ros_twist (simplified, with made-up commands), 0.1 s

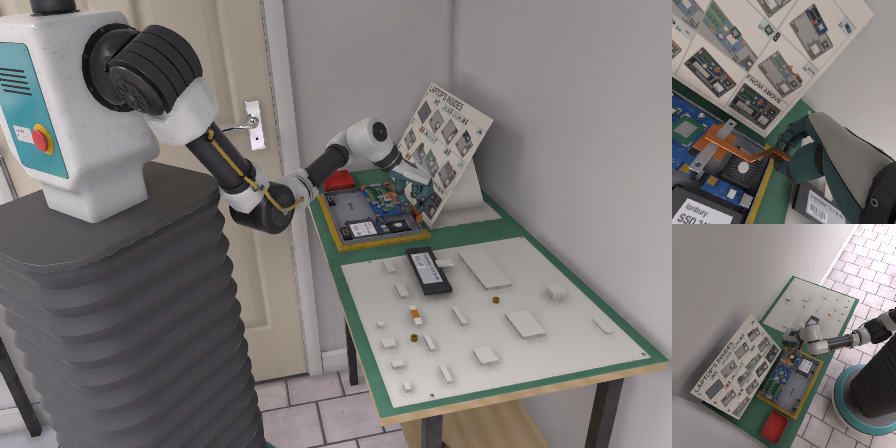R 567 -297 75, -1 -1 -100, 71 -71 0, 9, tips 15 35 124, 24 59 124, 6 60 125, -10 43 56, -22 42 51. Base. Camera -471 -836 642, 71 53 -46, 57 -82 -7

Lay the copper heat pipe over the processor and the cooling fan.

twist: {linear: {x: 0.101, y: 0.071, z: -0.056}, angular: {x: -0.03, y: 0.05, z: -0.03}}
gripper: {position: 0.000}
thumb: {thumb_x: 0.000, thumb_y: 0.000, thumb_z: 0.000}
index: {index_x: 0.000, index_y: 0.000, index_z: 0.000}
middle: {middle_x: 0.000, middle_y: 0.000, middle_z: 0.000}
ring: {ring_x: 0.000, ring_y: 0.000, ring_z: 0.000}
little: {little_x: 0.000, little_y: 0.000, little_z: 0.000}
cmd_vel: {linear: {x: 0.000, y: 0.000}, angular: {z: 0.00}}
